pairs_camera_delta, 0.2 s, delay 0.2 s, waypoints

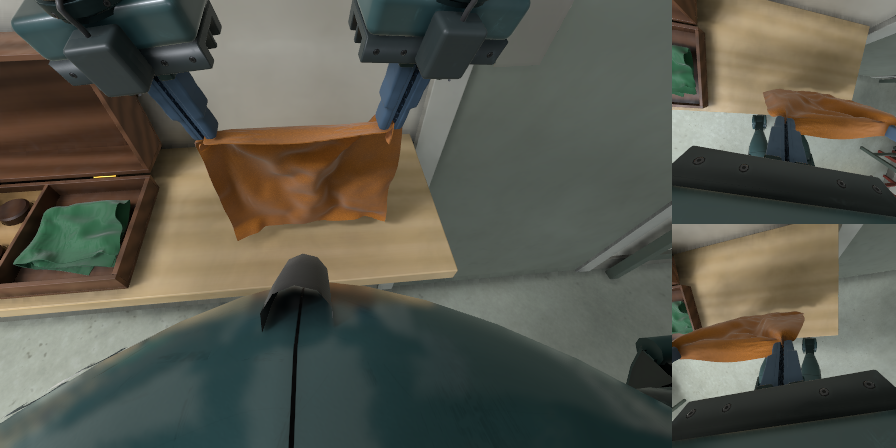R 55 -110 308, -16 43 89, 97 -10 22, 3. L -131 -97 300, 14 40 91, 99 -6 -13, 2. Base. Head -5 55. Camera 1305, 0 -57 -82

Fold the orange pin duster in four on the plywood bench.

R: position x=+5 y=+39 z=+3 rotation rx=+0.1 ry=+0.1 rz=+0.1 grip=+3 | L: position x=+0 y=+39 z=+3 rotation rx=+0.2 ry=-0.5 rz=+0.5 grip=-2 | base forward=+0 left=+0 turn_left=+0.0
